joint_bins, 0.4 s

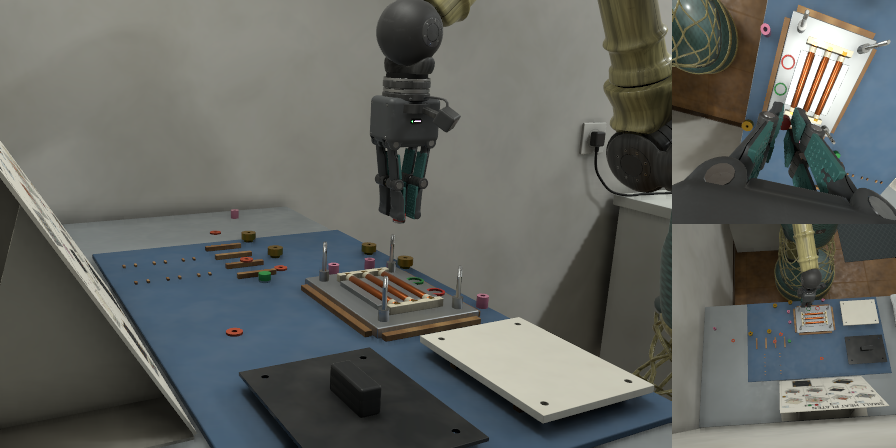R joints 158 2 3 107 -5 -51 -77, 694 -211 131, -1 -1 -100, 99 -13 -1, 13. Torso joints 422. Base. Camera 1327 524 342, -56 -79 -24, -82 57 3

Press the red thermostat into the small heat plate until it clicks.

125 141 164 126 98 122 173 1 128 128 128 128
